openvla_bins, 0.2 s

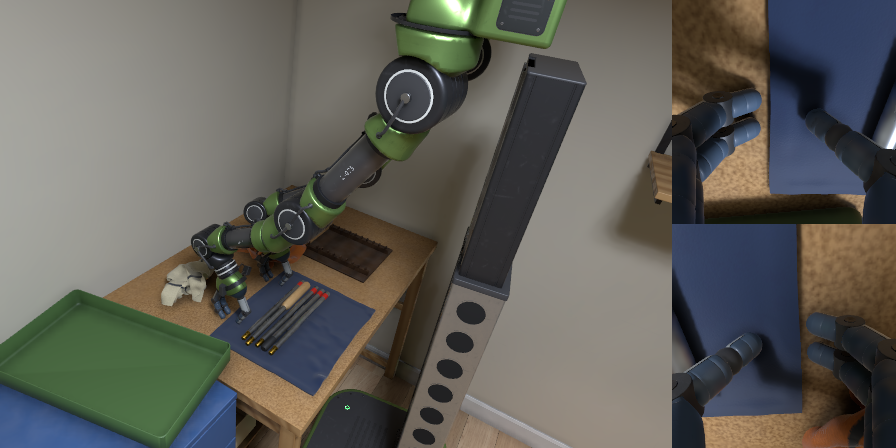R -194 174 1431, -11 85 52, -86 -34 38, 31, tips 0 -25 145, 12 24 146, -12 24 146. L -294 259 1270, -11 85 52, 86 34 -37, 31, tips 0 24 145, 12 -24 146, -12 -24 146. Base. Camera 939, 13 -84 -52

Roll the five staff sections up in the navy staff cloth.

129 129 128 128 128 128 52 128 132 128 128 124 128 128 124 128 128 128 128 128 128 128 54 128 124 129 128 132 128 128 132 128 128 128 128
